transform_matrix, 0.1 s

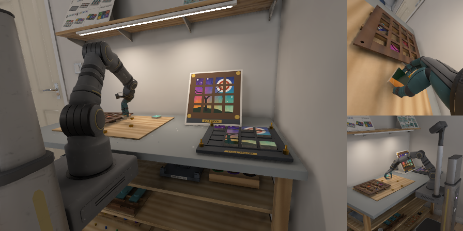R 545 209 64, 0 -1 -100, 59 81 0, 43, tips 13 10 104, 18 66 105, 3 66 105. Base. Camera -322 -447 273, 91 36 -22, 35 -93 -6
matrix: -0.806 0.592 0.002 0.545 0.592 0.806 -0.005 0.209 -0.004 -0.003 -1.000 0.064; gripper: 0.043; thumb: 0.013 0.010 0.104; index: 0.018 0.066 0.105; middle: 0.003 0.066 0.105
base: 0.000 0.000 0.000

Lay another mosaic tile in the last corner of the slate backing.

matrix: -0.494 0.869 0.000 0.557 0.869 0.494 -0.006 0.141 -0.005 -0.003 -1.000 0.080; gripper: 0.028; thumb: 0.014 0.022 0.103; index: 0.018 0.057 0.104; middle: 0.003 0.061 0.104
